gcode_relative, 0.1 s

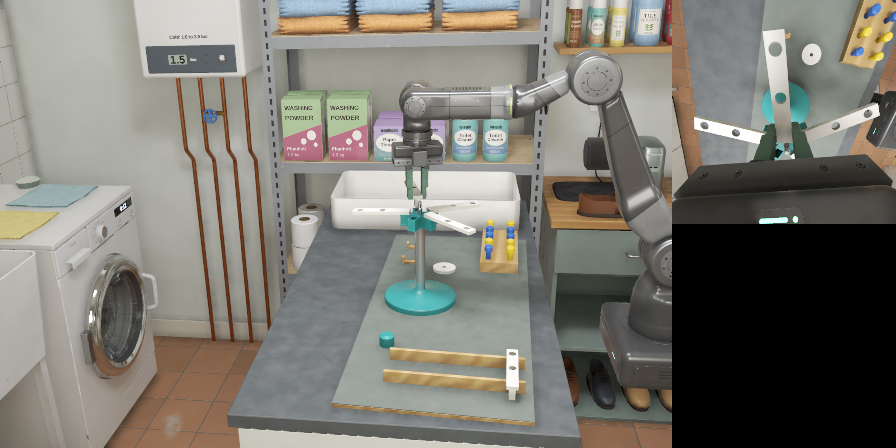R 617 -69 265, 1 0 -100, -98 -21 -1, 21. Base. Camera 544 1570 819, 15 -92 -36, -99 -14 -4

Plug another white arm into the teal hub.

G91 G1 X0.1 Y0.1 Z0.0 A-0.5 B0.3 C0.0 S0.0
